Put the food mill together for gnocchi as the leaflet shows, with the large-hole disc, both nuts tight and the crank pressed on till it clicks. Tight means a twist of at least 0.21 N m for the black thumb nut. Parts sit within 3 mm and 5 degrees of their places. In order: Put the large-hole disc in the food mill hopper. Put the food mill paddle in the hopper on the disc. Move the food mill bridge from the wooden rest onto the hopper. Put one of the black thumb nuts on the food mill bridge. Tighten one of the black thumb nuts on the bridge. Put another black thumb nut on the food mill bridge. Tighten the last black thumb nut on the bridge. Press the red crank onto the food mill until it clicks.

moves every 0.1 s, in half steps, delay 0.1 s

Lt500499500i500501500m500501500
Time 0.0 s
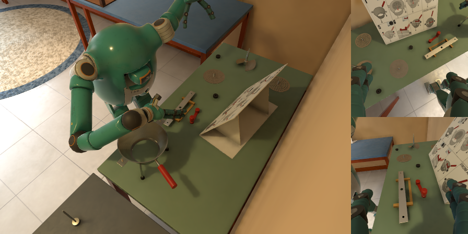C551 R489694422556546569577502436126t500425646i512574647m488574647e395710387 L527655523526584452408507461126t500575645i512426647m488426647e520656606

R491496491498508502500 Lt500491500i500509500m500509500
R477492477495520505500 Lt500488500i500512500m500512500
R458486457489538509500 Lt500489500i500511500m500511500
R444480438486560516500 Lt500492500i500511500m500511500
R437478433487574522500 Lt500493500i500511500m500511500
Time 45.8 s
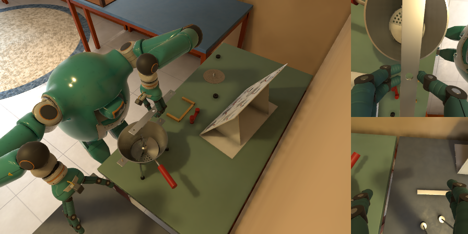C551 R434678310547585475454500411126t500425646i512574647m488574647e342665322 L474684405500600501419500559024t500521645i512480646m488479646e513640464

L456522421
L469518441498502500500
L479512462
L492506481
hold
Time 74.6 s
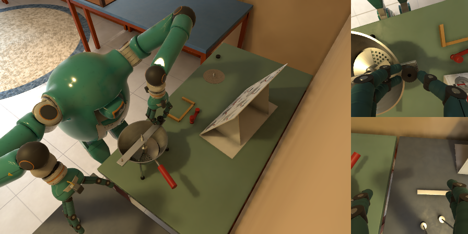C551 R434678310547585475454500411126t500425646i512574647m488574647e342665322 L480699408500600500581500559026t500522645i512479647m488479647e507625476

L500500500500498500500t500501500i500505500m500505500
Li500499500m500505500
L500500500i500499500m500505500
Lt500497499i500503499m500501499
Lt500493498i500506498m500503498
L500500500500506500500e496494500
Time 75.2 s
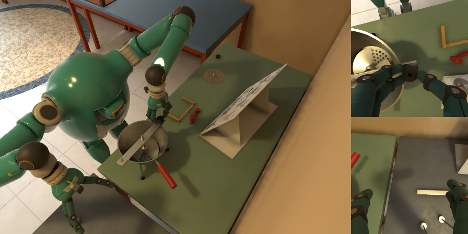C551 R434678310547585475454500411126t500425646i512574647m488574647e342665322 L480698407500600500579500562021t500522646i512482647m488485647e506625476

L500500500500544500500i500505499m500504499
L498498500500584500500t500494498i500506499m500505499
L500500500500602500500t500492497i500506498m500506498
L500500500500606500500
L498500500498606500500i500506498e514520498
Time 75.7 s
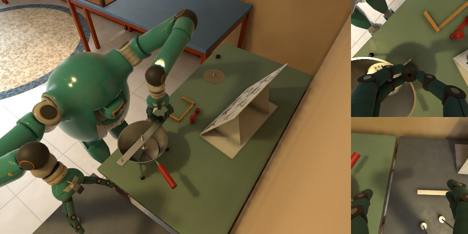C551 R434678310547585475454500411126t500425646i512574647m488574647e342665322 L480699407500600500600500506018t500520645i512483647m488486647e509628475

L498500500498606500500
L498500500500608500500
L498500500500606500500t500491497i500507498m500506498
L498500500500608500500t500492498i500506498m500505498e510518497
L498500502500606500500t500491497i500507498m500506498
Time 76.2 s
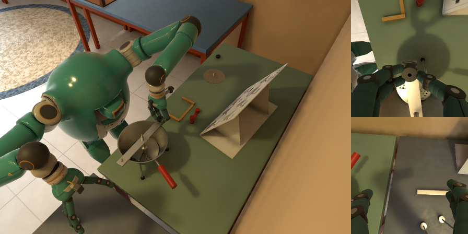C551 R434678310547585475454500411126t500425646i512574647m488574647e342665322 L479699407500600500568500426018t500520645i512483646m488486646e513635474

L498498502500606498500t500493498i500506498m500505498
L500500502500606500500t500491497i500507498m500506498
L500500502500608500500t500492497i500506498m500505498e510518499
L500500502498608500500
L500500502500606500500
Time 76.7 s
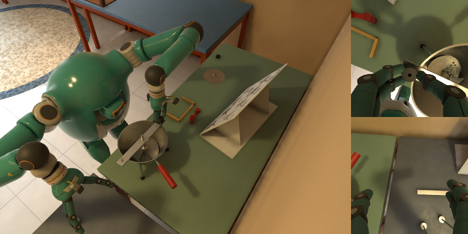C551 R434678310547585475454500411126t500425646i512574647m488574647e342665322 L479699408500600500467500406018t500520645i512483646m488486646e515640473

L500500504500606500500
L500500504500608500500e508518499
L500500504500608500500t500490497i500507498m500506498
L500500504500606500500t500489497i500508498
L502500504500606500500t500489496m500507497
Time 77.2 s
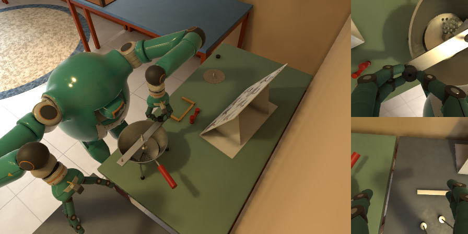C551 R434678310547585475454500411126t500425646i512574647m488574647e342665322 L479699408500600500403500476018t500520645i512483646m488486646e518646472

L502500502500606500500i500509497e505518495
L502500502500608500500
L502500504500606500500m500507498
L504500501500606500500e505520495
L504500501502608498500
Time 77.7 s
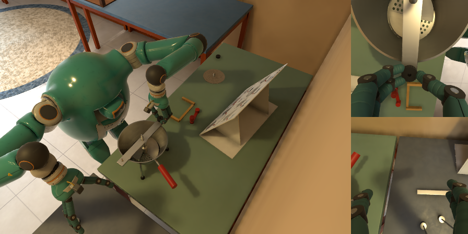C551 R434678310547585475454500411126t500425646i512574647m488574647e342665322 L479699408500600499426500567018t500519645i512483647m488486646e520652471

L504500501500608498500t500492498i500507498m500506498
L502500502500606500500t500497499i500502499m500502499e503520492
L502500502500598500500t500501500i500499500m500499500
L502500502502560500500t500502500i500498500m500498500
Lt500504500i500498500m500497500
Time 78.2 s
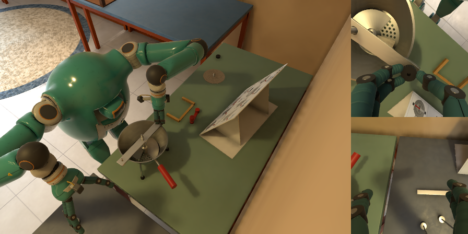C551 R434678310547585475454500411126t500425646i512574647m488574647e342665322 L480699408500600500504500600020t500520645i512481647m488485647e521657469

L500498500500492500500t500505500i500497500m500496500
L500494500500474500500t500506500i500493499m500488500
L498496500500440500500m500490500
L498498500500408500500i500496500m500493500e495474509
L498500502500392500500i500499500m500498500
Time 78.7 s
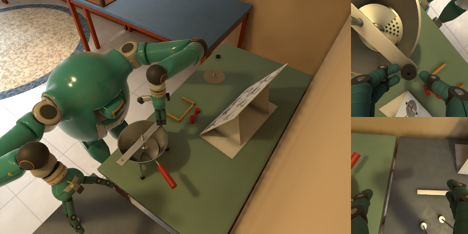C551 R434678310547585475454500411126t500425646i512574647m488574647e342665322 L480698408500600500490500600034t500527645i512475647m488475647e521656469

L500498502500388500500
L498498500500388500500
L498500500500388500500e493474507
L498500500500388500500
L498498500500388500500
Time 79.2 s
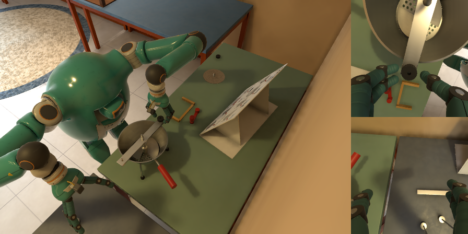C551 R434678310547585475454500411126t500425646i512574647m488574647e342665322 L479698408500600500410500544037t500527645i512473647m488473647e519650471

L498500500500388500500e493478507
L498500498500388500500
L498500498500390500500e491474507
L498500498500388500500
L500498500500388500500
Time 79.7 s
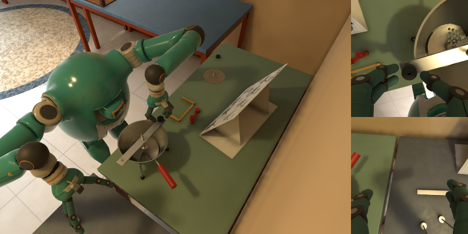C551 R434678310547585475454500411126t500425646i512574647m488574647e342665322 L479698408500600500422500437037t500527645i512473647m488473647e517644473

L500500500500388500500e489474507
L500500500500388500500
L500500498500388500500
L500500498500388500500
L500498498500388500500e487474506
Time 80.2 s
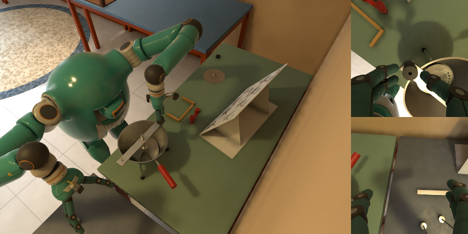C551 R434678310547585475454500411126t500425646i512574647m488574647e342665322 L479698408501600500514500401037t500527645i512473647m488473647e514638474

L500498500500388500500
L500500500500388500500
L500500500500390502500
L502500500500388502500t500497500i500504500m500504500e485474508
L502500500500388500500t500497499i500502499m500503499
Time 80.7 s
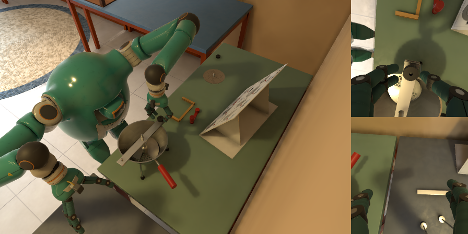C551 R434678310547585475454500411126t500425646i512574647m488574647e342665322 L479698408500600500592500461037t500527645i512473647m488473647e511632475

L500498500500388500500t500497500i500503500m500503500
L500500500500388500500t500497499i500502499m500503499
L502500502500394500500t500498500i500502500m500502500e480474504
L500502502502422500500i500501500
L500504500500456500500t500495499i500503499m500504499
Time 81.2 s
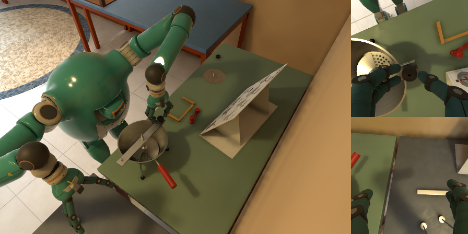C551 R434678310547585475454500411126t500425646i512574647m488574647e342665322 L480698408500600500583500556028t500523645i512477646m488478646e507625477

L500506500500478500500t500497501i500504501m500504501
L500504500500490500500t500497501
L500502500500494500500t500503501i500503501m500504501
Li500505500m500506500
Li500506500m500501500
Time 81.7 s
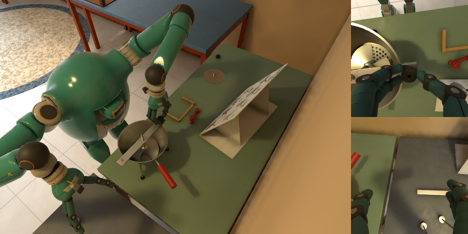C551 R434678310547585475454500411126t500425646i512574647m488574647e342665322 L480699408501600500572500569023t500522646i512481647m488482647e505623476

Li500505500
Li500506500m500500499
Lt500496499i500502499m500505499
Lt500492498i500505498m500508498
Lt500488496i500508496m500511496
L500500502500508500500
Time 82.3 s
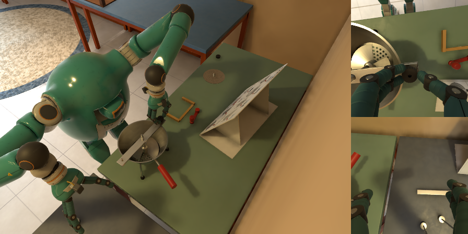C551 R434678310547585475454500411126t500425646i512574647m488574647e342665322 L480699408501600500572500569020t500521645i512485647m488484647e505623476

L502500502500544500500i500509497m500511497
L502500502500584500500
L502500502500604500500
L502500502500608500500m500510496e516522498
L504500501500608500500
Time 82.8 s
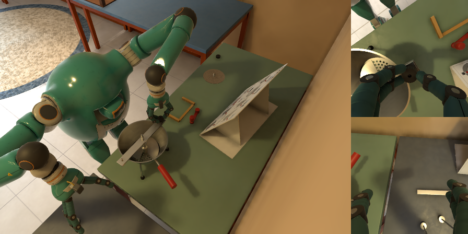C551 R434678310547585475454500411126t500425646i512574647m488574647e342665322 L480699408500600500597500525018t500520645i512486647m488484647e509628476

L504500501500610500500
L504500501500608498500e514522496
L504500500500608498500
L504500500500610500500
L502500500500608500500e510518497
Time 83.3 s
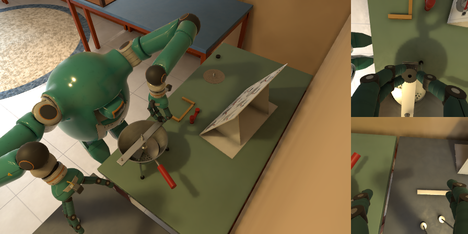C551 R434678310547585475454500411126t500425646i512574647m488574647e342665322 L480699408500600500573500432018t500520645i512486647m488485647e512633475

L502500500498608500500
L502500498500610500500
L502500498500608500500
L502500498498608500500e510520497
L500500498498608500500
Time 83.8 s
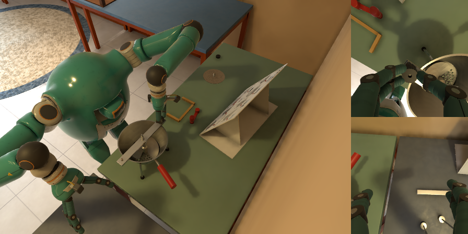C551 R434678310547585475454500411126t500425646i512574647m488574647e342665322 L480699408500600501482501402018t500520645i512487647m488485647e516640474

L500500498500608498500
L500500498500610500500e507520491
L498500500500608500500
L498500500500608500500
L498500500500608500500e507520495
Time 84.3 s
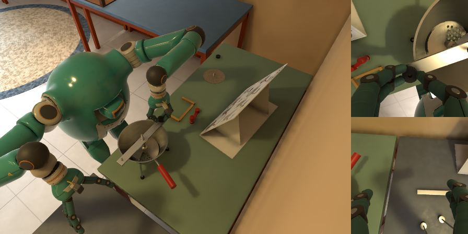C551 R434678310547585475454500411126t500425646i512574647m488574647e342665322 L480699407500600500412500453018t500520645i512487647m488485647e518645472

L498500502500610500500
L498500502500608500500
L498500502500608500500e505518495
L498500502500608500500
L499500504500608500500
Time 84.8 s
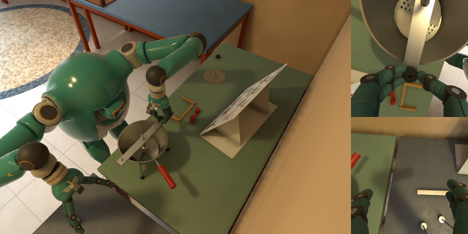C551 R434678310547585475454500411126t500425646i512574647m488574647e342665322 L480699407500600500418500558018t500520645i512487647m488485647e519651470

L500500504502608500500t500492498i500506498m500507498e505520495
L500500504502610500500t500498499i500502499m500503499
L500500504500602500500t500501500i500499500m500499500
L502502504500562500500t500503500i500499500m500498500
L500500504500518500500t500504500i500498500m500497500
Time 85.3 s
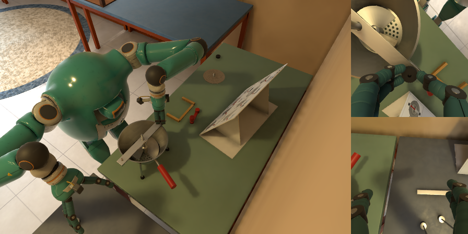C551 R434678310547585475454500411126t500425646i512574647m488574647e342665322 L479699408500600500503500600020t500521645i512485647m488483647e521657468

L498498502502492500500t500505500i500497499m500497499
L500494500502474500500t500506500i500489499m500490499
L500496498500440500500t500503500i500488499m500490499e497480506
L500498498500408500500i500492500m500493500
L500500500500392500500i500498500m500499500
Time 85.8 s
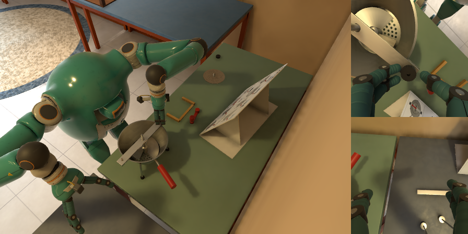C551 R434678310547585475454500411126t500425646i512574647m488574647e342665322 L480698408500600500490500599036t500527645i512475647m488474646e520655469

L500498498500388500500i500501500e495476509
L500500498500386500500
L500500498500388500500i500501500
L502498500500388500500e495476511
L502498500500388500500
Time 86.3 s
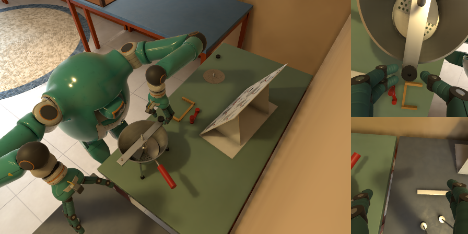C551 R434678310547585475454500411126t500425646i512574647m488574647e343666322 L480698408500600500410500543038t500528645i512473647m488473646e519650470

L502500500500388500500
L500502500500388500500e493480507
L500498500500388500500
L500498500500388500500e491474511
L502498502500388500500
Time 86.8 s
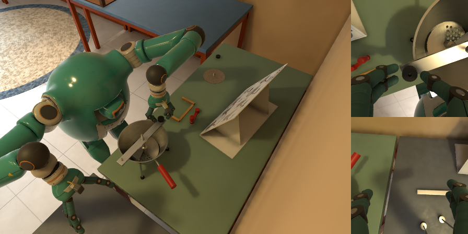C551 R434678310547585475454500411126t500425646i512574647m488574647e342665322 L480698408500600500417500444037t500528645i512473647m488473646e517644473

L502500502500388500500
L500502502500388500500e489476507
L500500500500390500500
L500498500500388500500
L500500500500388500500
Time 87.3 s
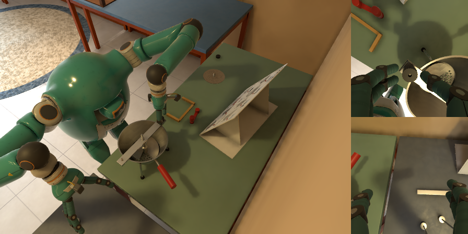C551 R434678310547585475454500411126t500425646i512574647m488574647e342665322 L480698408500600500495500400037t500528645i512473647m488473646e514637475

L500500502500388500500e487476506
L500500502502388500500
L498498500500388502500
L498500500500388502500t500497500i500504500m500503500e484476502
L500500500500388500500t500498500i500502500m500501500
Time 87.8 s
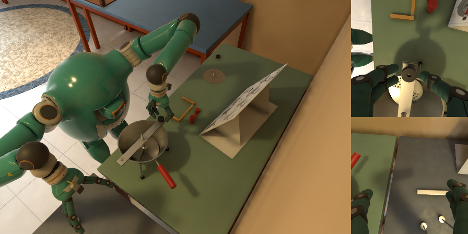C551 R434678310547585475454500411126t500425646i512574647m488574647e342665322 L480698408500600500589500453037t500528645i512473647m488473646e511632476

L500500500500390500500t500495499i500504499m500504499
L498500500500390500500t500500501i500501500m500501500e480472502
L498500500502394500500t500497500i500503500m500503500
L498502500502422500500t500499501
L500506498500454500500t500498499m500501500
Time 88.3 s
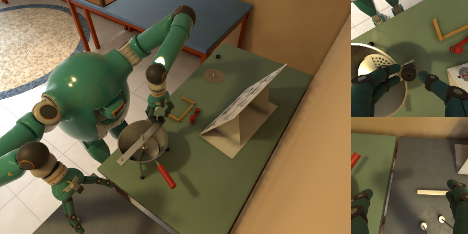C551 R434678310547585475454500411126t500425646i512574647m488574647e342665322 L480698408500600500591500542031t500524645i512476646m488476646e506624477

L500506500500478500500t500494498i500504499m500504499
L500504500500490500500t500495500i500504500m500504500
L500502500500494500500t500497501m500503501
Lt500503501i500503501m500503501
Li500504500m500504500
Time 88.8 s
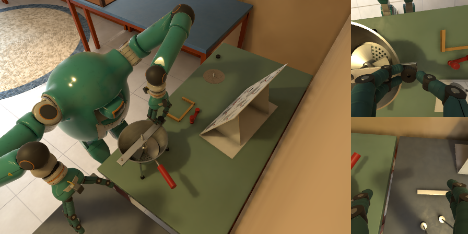C551 R434678310547585475454500411126t500425646i512574647m488574647e342665322 L480699408501600500572499569022t500520645i512481646m488480646e506623476

Li500505500m500501500
Li500505500
Lt500497499i500501499m500502499
Lt500493498i500504498m500505498
Lt500489497i500507497m500508498
L502500502500508500500t500494498i500505498m500506498
L502500502498544500500t500494498i500506498
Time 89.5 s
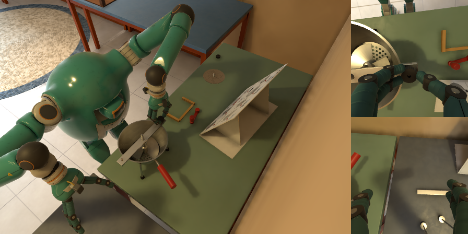C551 R434678310547585475454500411126t500425646i512574647m488574647e342665322 L480699408500600500572499570019t500520645i512485646m488482646e506624476

L502500500500584500500m500507498
L502500500500604500500t500494498i500507498e514520498
L502500500500608500500
L502500502500610500500t500493498
L502500500500608500500t500492497i500508497m500508497
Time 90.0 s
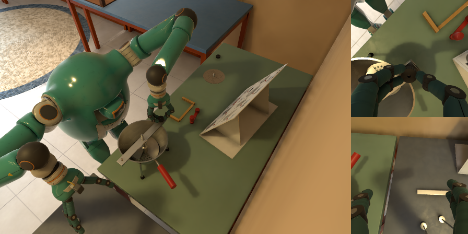C551 R434678310547585475454500411126t500425646i512574647m488574647e342665322 L480699408500600500600500506018t500519645i512485646m488483646e509628476

L502500500500608500500m500509497e514520498
L502500500498608500500
L502500500498610500500
L502500500500610500500
L502500500500608498500e509518495
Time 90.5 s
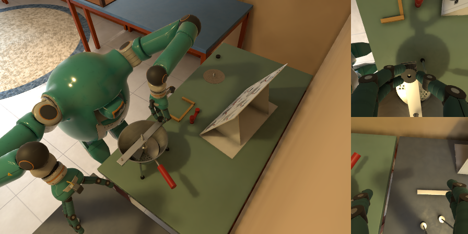C551 R434678310547585475454500411126t500425646i512574647m488574647e342665322 L480699408500600500559500419018t500519645i512486646m488483646e513635475

L502500500500608498500
L502500502500610500500
L502500500500608500500e510518499
L502500500500608500500t500490497i500505498m500507498
L500500500500610500500
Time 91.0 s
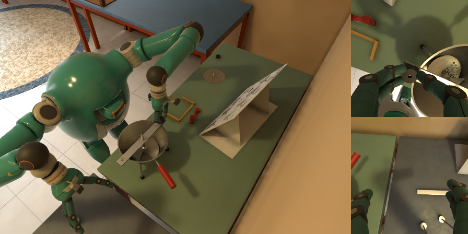C551 R434678310547585475454500411126t500425646i512574647m488574647e342665322 L480699408500600500473500404018t500520645i512486646m488484646e516640474

L502502500500610500500
L502502502500608500500e507520495
L500500502500608500500
L500500502500608500500
L500502502500610500500e508518499
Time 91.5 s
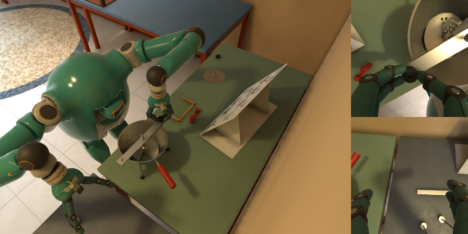C551 R434678310547585475454500411126t500425646i512574647m488574647e342665322 L480699408500600500402500480018t500520645i512486646m488485646e518646472

L500502504500610500500
L502502504500608500500
L502502504500608500500e505520495
L502502504500610500500
L502502504500608500500t500493498i500505499m500505499
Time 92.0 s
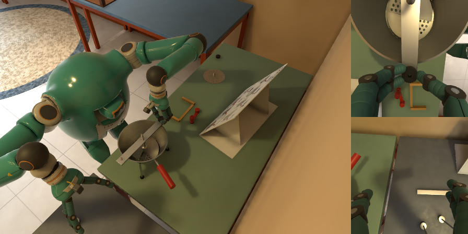C551 R434678310547585475454500411126t500425646i512574647m488574647e342665322 L480699408500600500424500565018t500520645i512486646m488484646e520652470

L502502504500608500500t500498499i500502499m500502499e505522495
L502502504500602500500t500501500i500500499m500500499
L502502502500564498500t500503500i500499500m500499500
L500500502500520500500t500504500i500498500m500498500
L498496502502492500500t500505500i500497500m500496500
